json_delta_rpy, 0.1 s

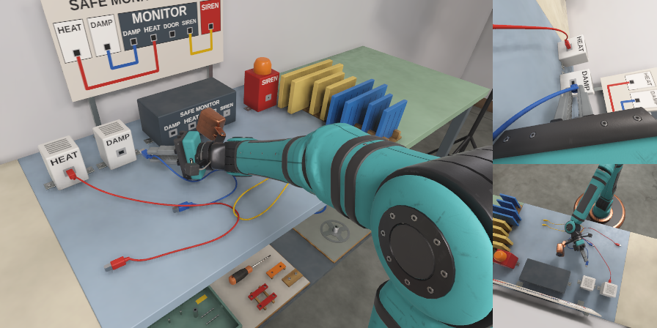R 714 -217 75, 91 39 -16, 16 3 99, 12. Camera 166 212 579, 43 -66 -62, -82 -57 4

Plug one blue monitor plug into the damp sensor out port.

{"arm": {"position": {"x": 3.1, "y": -0.4, "z": -0.8}, "rotation": {"roll": 0.8, "pitch": 0.3, "yaw": -0.3}, "grip": 0.06}}
